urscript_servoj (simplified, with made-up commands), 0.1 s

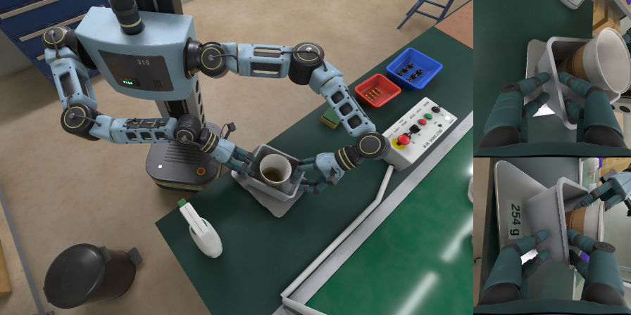R joints 75 -22 -85 74 52 -41 40, 347 383 74, 17 83 -53, 35 46 82, 23, tips 19 -13 131, 19 27 131, -19 30 131, -19 -12 130. L joints 48 98 -53 69 138 -94 35, 377 537 77, 22 -64 -74, -53 -71 46, 11, tips 19 16 131, 19 -11 130, -19 -12 131, -19 14 131. Torso joints 491. Camera 650 366 723, -46 -4 -89, -11 99 2
right: servoj([1.3107, -0.3874, -1.4887, 1.2935, 0.9083, -0.7209, 0.6983])
right: rq_move(202)
right: set_thumb([0.019, -0.013, 0.131])
right: set_index([0.019, 0.027, 0.131])
right: set_middle([-0.019, 0.030, 0.131])
right: set_ring([-0.019, -0.012, 0.130])
left: servoj([0.8446, 1.7076, -0.9301, 1.2001, 2.4172, -1.6387, 0.6055])
left: rq_move(230)
left: set_thumb([0.019, 0.016, 0.131])
left: set_index([0.019, -0.011, 0.130])
left: set_middle([-0.019, -0.012, 0.131])
left: set_ring([-0.019, 0.014, 0.131])
set_torso([0.491])

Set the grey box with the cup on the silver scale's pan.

right: servoj([1.3122, -0.3871, -1.4864, 1.2950, 0.9083, -0.7228, 0.6988])
right: rq_move(152)
right: set_thumb([0.019, -0.027, 0.131])
right: set_index([0.019, 0.033, 0.131])
right: set_middle([-0.019, 0.038, 0.131])
right: set_ring([-0.019, -0.027, 0.131])
left: servoj([0.8457, 1.7080, -0.9283, 1.2004, 2.4164, -1.6405, 0.6070])
left: rq_move(214)
left: set_thumb([0.019, 0.018, 0.131])
left: set_index([0.019, -0.017, 0.131])
left: set_middle([-0.019, -0.018, 0.131])
left: set_ring([-0.019, 0.017, 0.131])
